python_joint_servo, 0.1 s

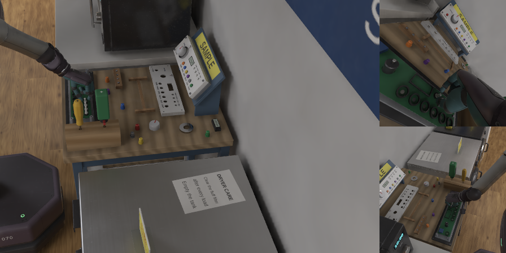R joints 82 83 43 120 7 -41 -89, 415 -203 51, 5 -19 -98, 100 -6 6, 6, tips 15 32 124, 15 62 125, 7 44 74, -10 40 66, -21 39 59. Torso joints 884. Base. Camera 345 -1742 1209, 24 72 -65, 96 -27 5
arm.servo_j([1.437, 1.451, 0.747, 2.100, 0.119, -0.721, -1.561])
arm.gripper.move(0.006)
arm.move_thumb(0.015, 0.032, 0.124)
arm.move_index(0.015, 0.062, 0.125)
arm.move_middle(0.007, 0.044, 0.074)
arm.move_ring(-0.010, 0.040, 0.066)
arm.move_little(-0.021, 0.039, 0.059)
torso.move(0.884)
base.move(0.000, 0.000, 0.000)

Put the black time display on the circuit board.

arm.servo_j([1.421, 1.391, 0.771, 2.120, 0.176, -0.707, -1.558])
arm.move_middle(0.007, 0.044, 0.073)
arm.move_little(-0.021, 0.040, 0.059)
